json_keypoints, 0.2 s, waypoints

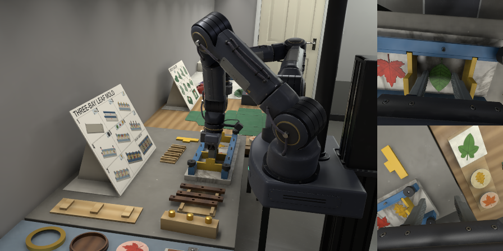R 322 -443 132, 0 -1 -100, -41 -91 1, 57. L 310 -76 32, 1 0 -100, 2 100 0, 45. Base. Camera 187 1147 570, 16 -94 -31, -98 -18 3
{"right": {"points": [322.2, -442.1, 252.0, 337.9, -407.6, 131.8, 306.5, -477.9, 132.2]}, "left": {"points": [309.8, -76.1, 152.1, 311.1, -43.5, 32.1, 309.6, -108.9, 32.1]}, "base": [0.0, 0.0, 0.000]}

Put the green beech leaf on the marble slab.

{"right": {"points": [322.4, -442.1, 252.1, 337.8, -407.0, 132.1, 307.3, -477.6, 132.2]}, "left": {"points": [309.8, -75.1, 152.5, 311.3, -38.8, 32.5, 309.6, -111.2, 32.5]}, "base": [0.0, 0.6, 0.000]}
